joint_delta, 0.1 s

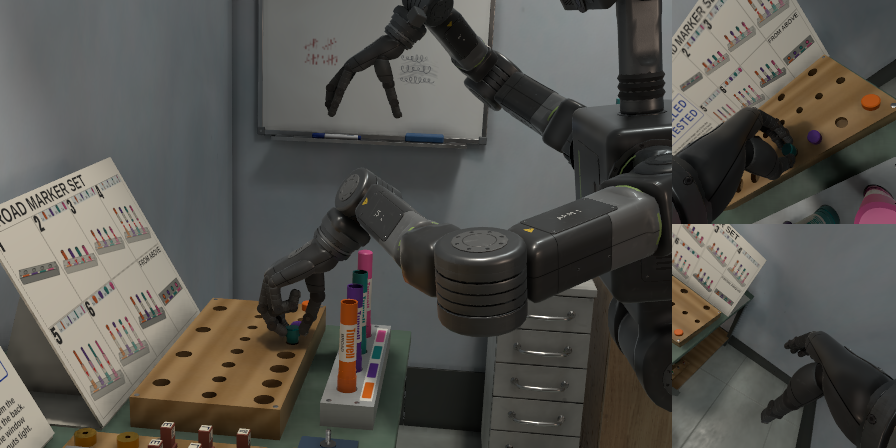R joints 123 61 -75 111 -93 96 -130, 460 -270 291, 0 0 -100, 100 0 0, 96, tips 15 -12 123, 21 106 124, 4 106 125, -13 107 122, -28 104 102. L joints 85 42 -80 111 48 -79 67, 535 132 26, 0 0 -100, -100 6 0, 13, tips 15 -32 124, 24 -61 125, 6 -60 125, -10 -40 63, -21 -39 57. Torso joints 203. Base. Camera 393 1323 481, 7 -97 -24, -100 -8 3

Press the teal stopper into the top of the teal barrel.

L535503528517545458491487t503473489i497514495m499513494r500500497l501499498 B500500500
